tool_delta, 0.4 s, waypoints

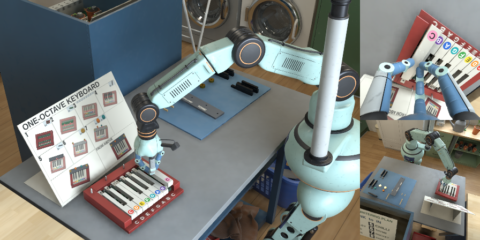R -86 1060 1182, 4 100 2, -67 4 -74, 7, tips 0 -22 147, 5 3 147, -6 3 146. Base. Camera 1140, 1 59 81, 100 -1 0

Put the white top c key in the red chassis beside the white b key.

R500500502500499500499t500513494i484490489m515491490 B500500500
